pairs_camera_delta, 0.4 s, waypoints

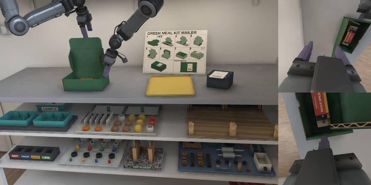R -199 -107 1537, -32 85 41, 18 -37 91, 0. L -313 -366 1575, 12 75 65, -15 67 -73, 77. Base. Camera 534, -6 -93 -36

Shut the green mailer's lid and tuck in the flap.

R: position x=+1 y=+4 z=+1 rotation rx=+0.0 ry=+0.4 rz=-0.5 | L: position x=-4 y=+26 z=-16 rotation rx=-4.1 ry=-0.4 rz=+0.4 grip=+1 | base forward=+0 left=+0 turn_left=+0.0
